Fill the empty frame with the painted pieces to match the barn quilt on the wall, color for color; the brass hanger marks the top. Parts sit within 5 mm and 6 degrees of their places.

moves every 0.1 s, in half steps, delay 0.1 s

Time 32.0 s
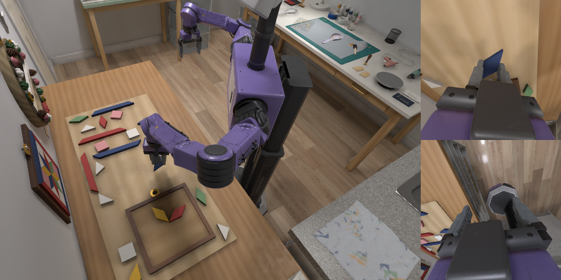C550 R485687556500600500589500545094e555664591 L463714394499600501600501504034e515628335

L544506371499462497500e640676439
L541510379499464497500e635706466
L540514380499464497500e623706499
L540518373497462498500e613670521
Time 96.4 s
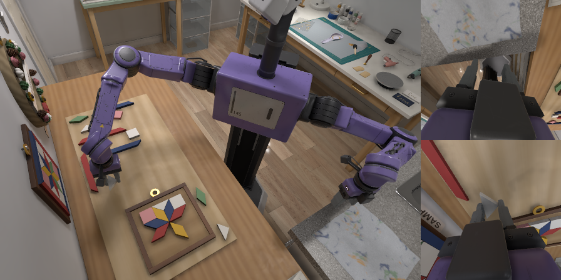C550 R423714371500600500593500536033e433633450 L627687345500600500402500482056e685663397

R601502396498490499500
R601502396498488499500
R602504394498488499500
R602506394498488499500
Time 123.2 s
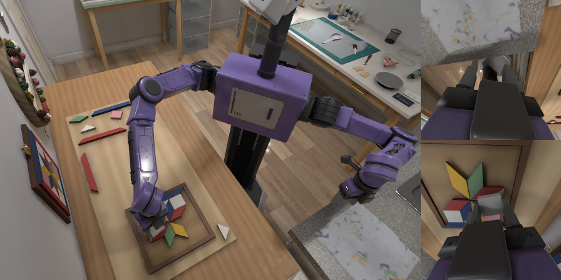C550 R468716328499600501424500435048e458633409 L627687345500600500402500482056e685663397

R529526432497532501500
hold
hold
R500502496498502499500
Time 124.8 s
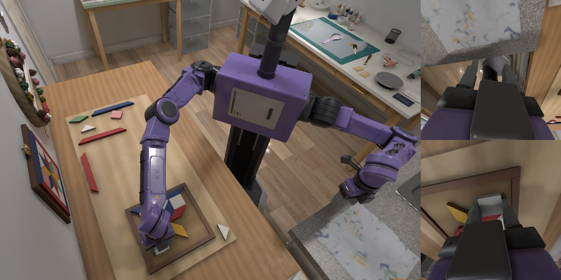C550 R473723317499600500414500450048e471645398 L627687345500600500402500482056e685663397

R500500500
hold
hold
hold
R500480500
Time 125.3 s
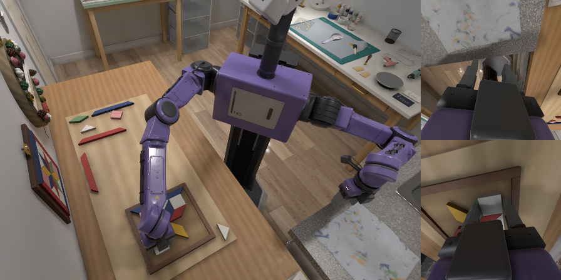C550 R473724317499600500414500450055e471645398 L627687345500600500402500482056e685663397

R497462505500502500492
R482450523500508500500
R462452546500516500500
R438464574500522500500
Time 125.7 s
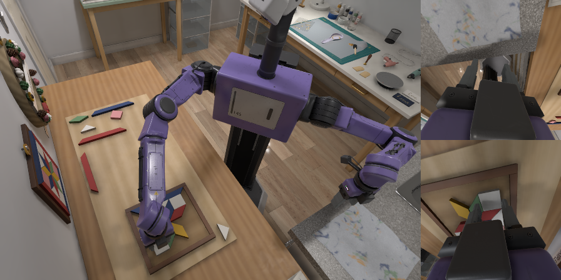C550 R472719319499600500413499451047e469642399 L627687345500600500402500482056e685663397

R420476597500524500500
R411486610501524498500
R408492618501526498500e411454602
R407496619501526498500
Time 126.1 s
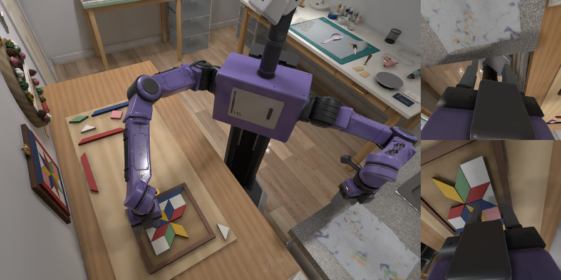C550 R460715333499600499407499462047e456633410 L627687345500600500402500482056e685663397

R409498620503526499500
R409500620503526499500
R407500619503526499500
R405500619500526500500
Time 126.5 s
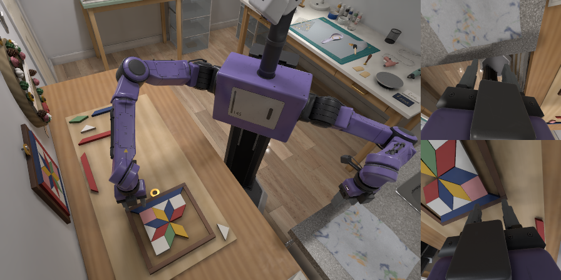C550 R446714351499600500403499476047e444628427 L627687345500600500402500482056e685663397

R405500619502526501500
R405500619502526501500
R407500619503526499500
R405500619503526499500
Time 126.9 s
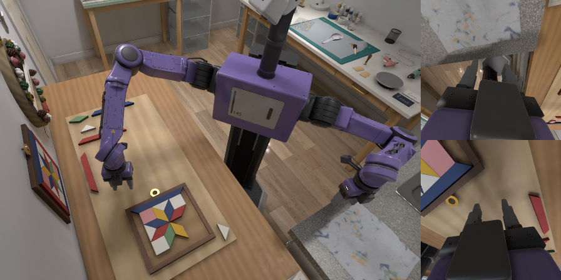C550 R431714369499600500401499489047e436628445 L627687345500600500402500482056e685663397

R405502619503526499500
R404502620502526501500
R404502620502526501500
R406502621502526501500e496596620
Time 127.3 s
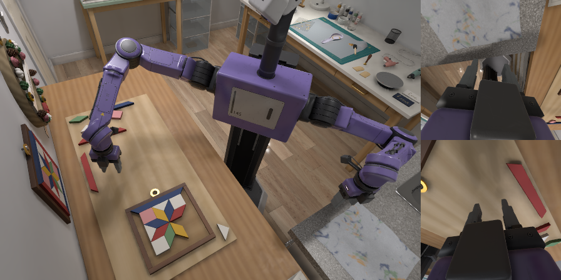C550 R416714387500600500400500503047e432632464 L627687345500600500402500482056e685663397

R408502618502524501500e503646613
R411506615503524499500e514668596
R411506615503526499500e524644576
R410508619503526499500e528602558
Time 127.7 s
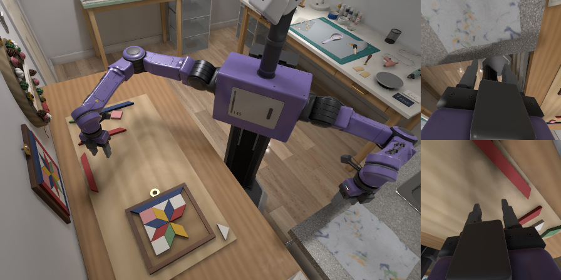C550 R402713405500600499401500515047e432651482 L627687345500600500402500482056e685663397

R403504627504528502500
R403502627504528502500
R403502627504528502500
R404504625503528499500
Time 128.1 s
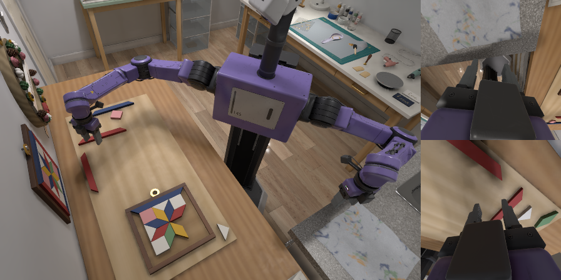C550 R388714423500600499404500529047e436666491 L627687345500600500402500482056e685663397

R403504622503526499500
R404504620502526501500
R404506620502526501500
R406510621502526501500
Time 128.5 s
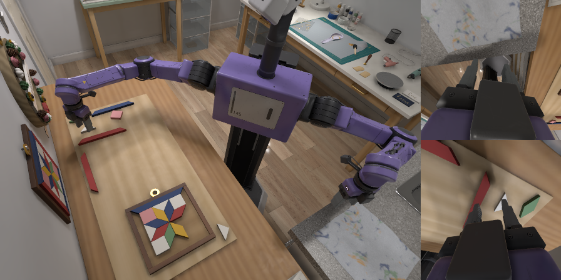C550 R373715441500600499409501542047e438668494 L627687345500600500402500482056e685663397

R407516619502526501500
R418522605502524501500
R433528583502522501500
R456522554
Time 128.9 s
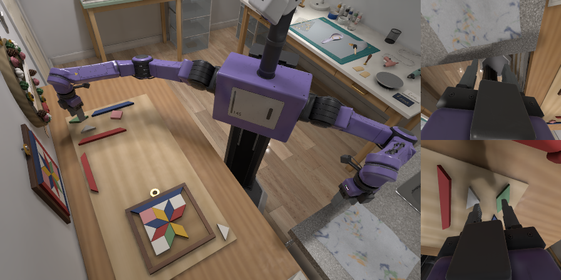C550 R360717459501600499416501554047e437666492 L627687345500600500402500482056e685663397

hold
R489504513501504503500
hold
hold
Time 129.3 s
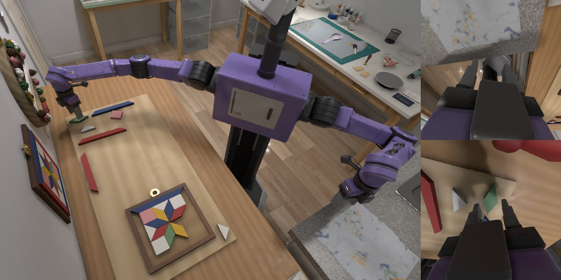C550 R356720463500600500419500558047e435664489 L627687345500600500402500482056e685663397

hold
R502516501
R503532499
R504540497
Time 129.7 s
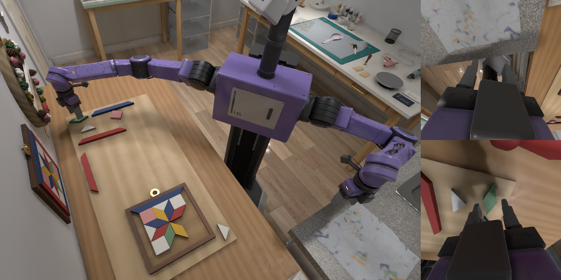C550 R356721464500600500419500558047e435664490 L627687345500600500402500482056e685663397

R503534499
R501522498
hold
R500504500
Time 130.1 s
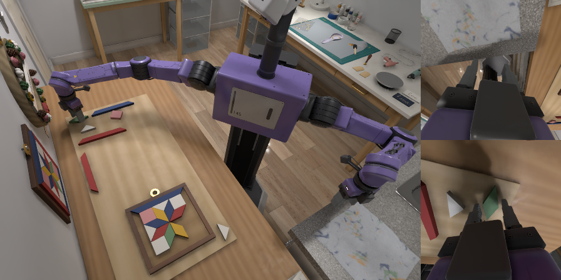C550 R356726463500600500419500558047e436666489 L627687345500600500402500482056e685663397

R500500500500500500460
R500500500500500500460
R500500500500500500464
hold
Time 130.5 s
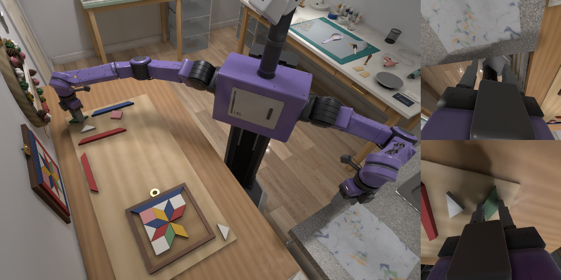C550 R356726463500600500419500558033e436666489 L627687345500600500402500482056e685663397

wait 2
R500480500
R504462497500496500500
R518444482500484500500
R539442465500468500500
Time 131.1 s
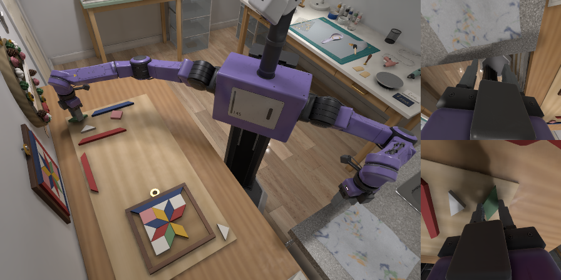C550 R356723463500600500418500558033e436665490 L627687345500600500402500482056e685663397

R562450445502456501500
R580464430502448501500
R590476419501446498500
R597486414501446498500
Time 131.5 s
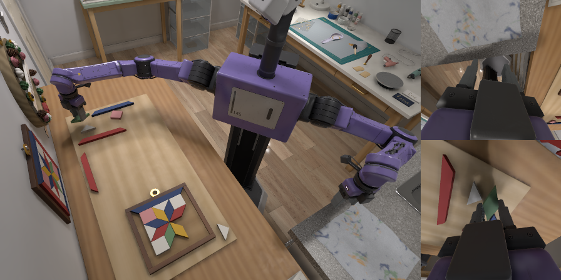C550 R365716455499600501408499538033e438667495 L627687345500600500402500482056e685663397

R598492412499446497500
R598498412499446497500
R598498412499446497500
R598500412501446498500
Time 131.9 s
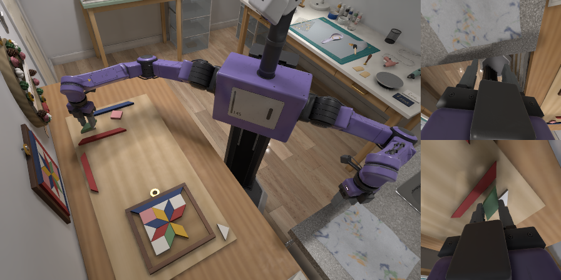C550 R380714441499600500401499510033e441669498 L627687345500600500402500482056e685663397

R599500410501446498500
R599502410499446497500
R601502411499446497500
R599502410498446499500
